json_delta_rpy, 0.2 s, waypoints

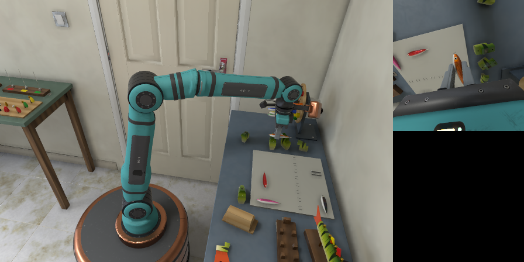R 658 253 140, -1 -1 -100, -3 100 -1, 17. Base. Camera 518 -733 875, -18 77 -61, 97 22 0

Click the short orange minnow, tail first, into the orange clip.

{"arm": {"position": {"x": -18.1, "y": 79.7, "z": 28.5}, "rotation": {"roll": 0.5, "pitch": -0.3, "yaw": 0.0}, "grip": 0.00}}
